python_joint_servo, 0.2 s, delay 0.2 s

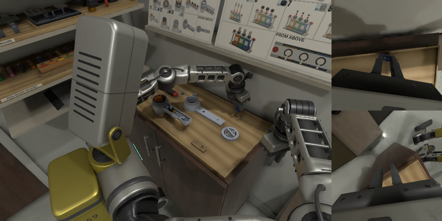R joints 122 38 -115 89 -65 87 -32, 481 -202 130, 0 0 -100, -97 23 0, 22. L joints 101 5 -115 37 110 -70 23, 661 104 48, 27 -3 -96, -11 -99 0, 21. Torso joints 267. Base. Camera 54 -359 683, 32 68 -67, 87 -49 -9
right.servo_j([2.130, 0.663, -2.003, 1.545, -1.138, 1.520, -0.563])
right.gripper.move(0.022)
left.servo_j([1.758, 0.092, -2.009, 0.651, 1.914, -1.222, 0.404])
left.gripper.move(0.021)
torso.move(0.267)
base.move(0.000, 0.000, 0.000)

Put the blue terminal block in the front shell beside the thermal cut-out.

right.servo_j([2.131, 0.664, -2.003, 1.547, -1.138, 1.520, -0.563])
left.servo_j([1.782, 0.107, -2.007, 0.684, 1.911, -1.236, 0.438])
left.gripper.move(0.015)
